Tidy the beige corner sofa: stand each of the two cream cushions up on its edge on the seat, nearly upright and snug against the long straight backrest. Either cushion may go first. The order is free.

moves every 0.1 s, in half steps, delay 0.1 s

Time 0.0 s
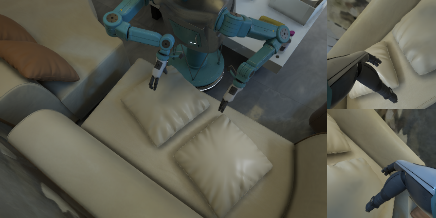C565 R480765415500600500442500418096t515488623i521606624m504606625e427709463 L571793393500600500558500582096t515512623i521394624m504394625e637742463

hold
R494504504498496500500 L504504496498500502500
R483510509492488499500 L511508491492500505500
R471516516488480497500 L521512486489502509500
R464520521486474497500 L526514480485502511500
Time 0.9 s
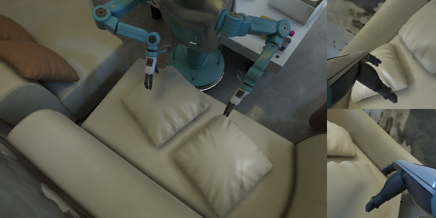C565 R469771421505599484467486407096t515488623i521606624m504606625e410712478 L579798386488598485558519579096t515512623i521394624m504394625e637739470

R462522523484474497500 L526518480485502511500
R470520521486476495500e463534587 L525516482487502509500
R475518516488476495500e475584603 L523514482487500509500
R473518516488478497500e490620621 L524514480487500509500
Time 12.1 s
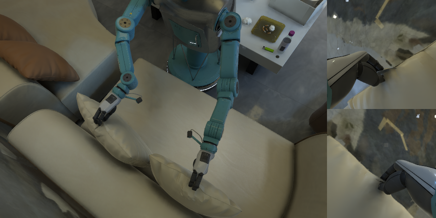C565 R418731343455571446455430445002t512543622i516560626m503559625e441709455 L513729277467568435515572567001t510461623i520446625m504443626e562739386

hold
hold
hold
hold
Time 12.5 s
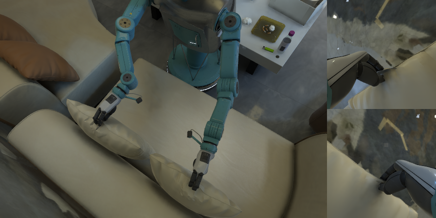C565 R418732343455571446455430445002t511543622i516559625m503560625e441709455 L513729277467568435515572567001t510461623i520446625m504443626e562739386

hold
hold
hold
hold
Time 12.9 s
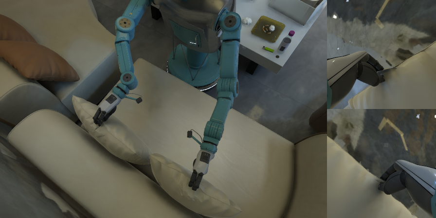C565 R418732343455571446455430445002t511543622i516560626m503559625e441709455 L513729277467568435515572567001t510461623i520446625m504443626e562739386

hold
hold
hold
hold
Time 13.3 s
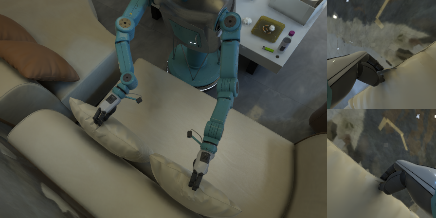C565 R418732343455571446455430445002t511543622i516560625m503559625e441709455 L513729277467568435515572567001t510461623i520446625m504443626e562739386

hold
hold
hold
hold
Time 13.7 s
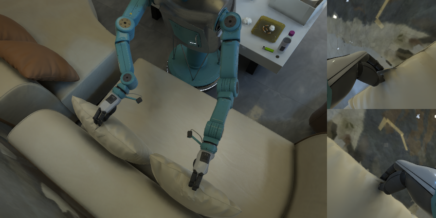C565 R418732343455571446455430445002t511543622i516560626m503559625e441709455 L513729277467568435515572567001t510461623i520446625m504443626e562739386

hold
hold
hold
hold
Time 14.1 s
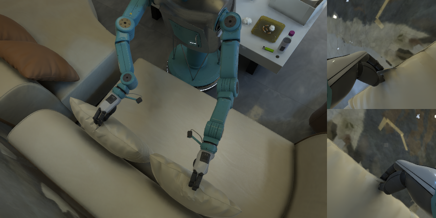C565 R418732343455571446455430445002t511543622i516560625m503559625e441709455 L513729277467568435515572567001t510461623i520446625m504443626e562739386

hold
hold
hold
hold
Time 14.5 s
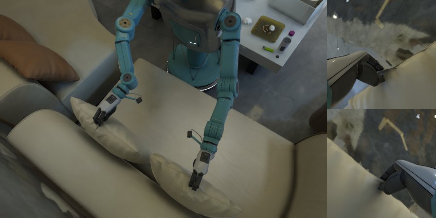C565 R418732343455571446455430445002t511543622i516560625m503559625e441709455 L513729277467568435515572567001t510461623i520446625m504443626e562739386

hold
hold
hold
hold
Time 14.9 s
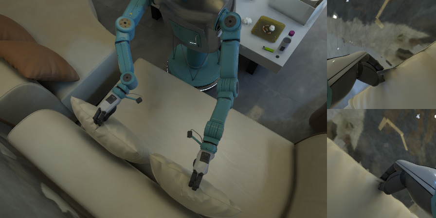C565 R418732343455571446455430445002t511543622i516560626m503559625e441709455 L513729277467568435515572567001t510461623i520446625m504443626e562739386

R500502502 L502498504496504496500
R500510502 L502502504491510493500
R500520504 L502510504491514491500
R500524504 L504518502491514491500
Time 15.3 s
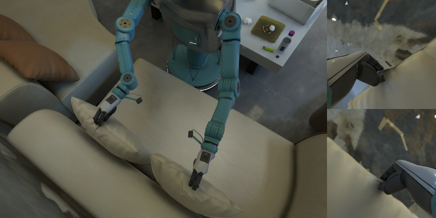C565 R418733343455571446455430445002t511543622i516560626m503559625e441710455 L513729277466567434520574565001t510461623i520446625m504443626e564739386

R498526504 L504528502494510495500
R500524504498500500500 L502536502
R500522504 L500534502
R500516504 L500524500
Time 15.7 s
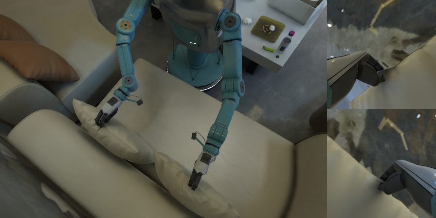C565 R418739343455571446455429445002t511543622i516560626m503559625e441712455 L513736277465566434528575560001t510461623i520446625m504443626e568740386

R500508502 L502516500
hold
hold
hold
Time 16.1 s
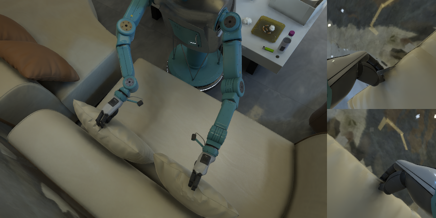C565 R418741344455571446455429446002t511543622i516560626m503559625e441713455 L514739277465566434527575560001t510460623i520446625m504443626e568741386

Rt507525488 L500498500t508471487
R500496500t506512495i504488495m501499498 L500496500t507484493i501507496m500503497
R500492500t504486502i503509500m501514500 L500494500t505511501i502486501m500487500
R502488502t503467502i503523500m501523500 L500490500t504530502i501472501m500475500
R504482506t502465501i502527500m500519500 L504480504t503534501i500473500m500477500
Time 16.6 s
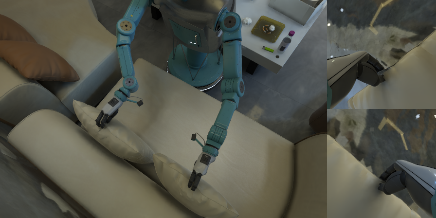C565 R418741344455571446455429446006t514541623i520560625m504563625e441712455 L514739277465566434528575560005t513461623i521442625m504439625e568741386

R509476511t500477500i501517500m500513500 L507474511500500498500t501523499i500482499m500484499
R514458519t500491500 L514460519t500509499
R520444528t500498500i500501500 L520446528502502500500t500502500i500498500
R532446545 L532448547
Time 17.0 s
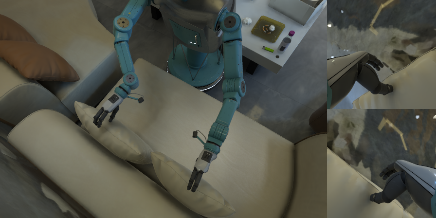C565 R420735346455571446455429446062t515508624i521586626m504584625e437708457 L515733279465566433528575560063t515492624i521415625m504415625e571741386

R543458563e460446527 L543460563t500499500
R550470574e462450531 L550470574
R555480580e468462529 L555478580
R548486570e478472522 L548484570
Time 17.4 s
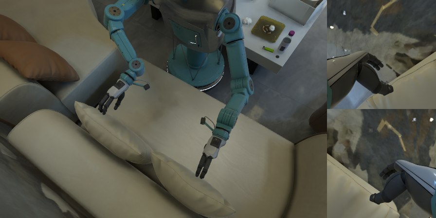C565 R428725358455570445455429446063t515508624i521586626m504585625e429697463 L524724292465567434528575560063t515492624i521414625m504414625e583745390

R537490555 L537488553
R521494530 L519494531
hold
L500502500
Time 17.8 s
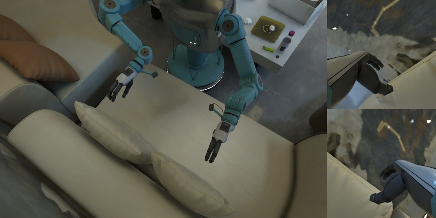C565 R437723370455570445455429446063t515508624i521586626m504585625e425692467 L532721304465566434528575560063t515492624i521414625m504414625e594749395

hold
hold
R500500500 L500500500
hold
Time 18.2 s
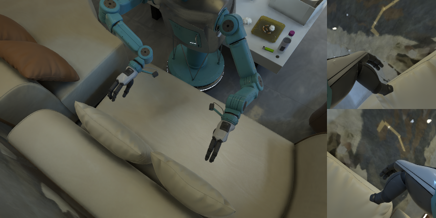C565 R437723370455571446455429446063t515508624i521586626m504585625e425692467 L532721304465567434528574560063t515492624i521414625m504414625e594749395

hold
hold
hold
hold
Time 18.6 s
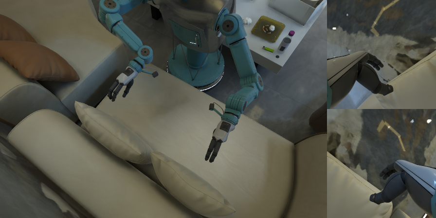C565 R437723370455571446455429446063t515508624i521586626m504585625e425692467 L532721304465567434528574560063t515492624i521414625m504414625e594749395

done
